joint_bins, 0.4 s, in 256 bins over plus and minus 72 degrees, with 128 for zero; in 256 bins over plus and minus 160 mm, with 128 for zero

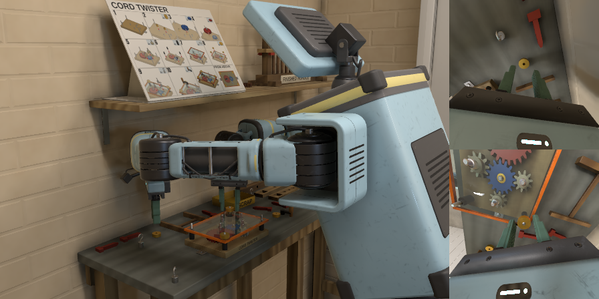R joints 107 18 -92 93 -96 86 134, 487 -38 65, 0 0 -100, 86 51 0, 36. L joints 110 23 -95 67 90 -83 97, 610 163 64, 0 0 -100, 79 -61 0, 36. Torso joints 438. Base. Camera -363 1039 540, 61 -76 -21, -78 -63 -1

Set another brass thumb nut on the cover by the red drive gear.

132 131 130 132 132 132 106 82 123 126 126 125 125 134 127 82 128 128 128 128
